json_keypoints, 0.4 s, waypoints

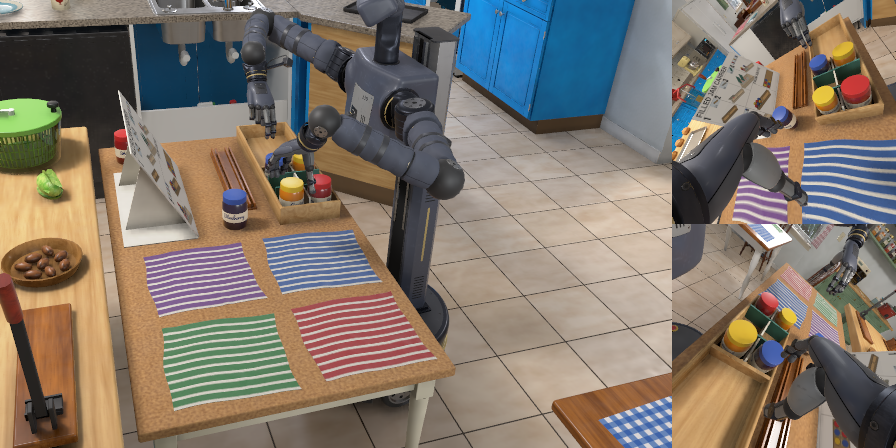R 379 -99 164, 0 1 -100, 11 99 1, 77, tips 15 1 125, 24 93 126, 6 93 125, -10 40 66, -21 39 59. L 450 320 213, 0 0 -100, -35 94 0, 96, tips 15 12 123, 21 -106 124, 4 -106 125, -13 -107 122, -28 -104 102. Base. Camera 1034 1752 1035, -37 -77 -52, -91 41 5
{"right": {"points": [379.1, -100.1, 284.0, 373.9, -147.0, 163.5, 384.5, -50.8, 164.5], "thumb": [15.3, 0.8, 124.6], "index": [23.7, 92.5, 125.6], "middle": [6.2, 92.6, 125.5], "ring": [-9.6, 39.8, 66.4], "little": [-21.0, 39.2, 59.4]}, "left": {"points": [450.1, 320.1, 333.0, 430.0, 374.6, 213.0, 470.2, 265.7, 213.0], "thumb": [15.1, 12.0, 123.1], "index": [21.1, -105.7, 124.2], "middle": [4.0, -106.2, 125.3], "ring": [-12.5, -106.9, 121.6], "little": [-28.2, -104.4, 102.2]}, "base": [0.0, 0.0, 0.000]}

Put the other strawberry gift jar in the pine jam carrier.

{"right": {"points": [494.9, -212.6, 284.2, 466.0, -254.5, 164.2, 524.0, -171.0, 164.2], "thumb": [15.2, -2.6, 124.6], "index": [23.7, 95.2, 125.6], "middle": [6.3, 95.8, 125.5], "ring": [-9.6, 40.0, 65.5], "little": [-21.2, 39.3, 58.9]}, "left": {"points": [450.1, 320.0, 332.7, 430.0, 374.5, 212.8, 470.2, 265.7, 212.7], "thumb": [15.0, 12.0, 123.1]}}
